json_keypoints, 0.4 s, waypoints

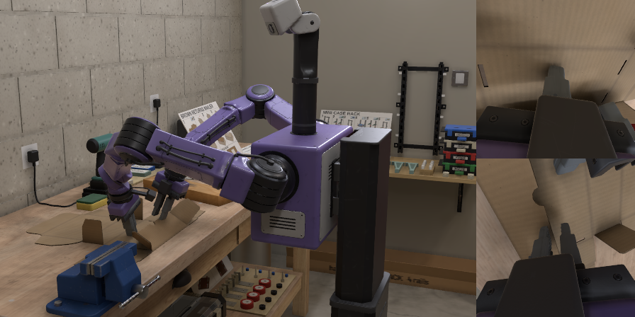R 512 -62 933, 36 10 -93, 93 -1 36, 17. L 559 23 897, 2 -35 -94, 3 -94 35, 0. Base. Camera -398 1443 1487, 39 -90 -22, -92 -40 0
{"right": {"points": [468.7, -73.8, 1044.3, 494.8, -61.3, 926.3, 529.3, -61.8, 939.7]}, "left": {"points": [556.3, 64.7, 1008.9, 559.4, 13.2, 900.1, 558.8, 31.9, 893.0]}, "base": [0.0, 0.0, 0.000]}

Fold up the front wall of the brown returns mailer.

{"right": {"points": [468.7, -73.0, 1037.4, 501.6, -60.2, 922.3, 520.3, -60.5, 929.3]}, "left": {"points": [558.0, 64.0, 1006.4, 561.2, 6.0, 900.0, 560.3, 37.8, 888.1]}}
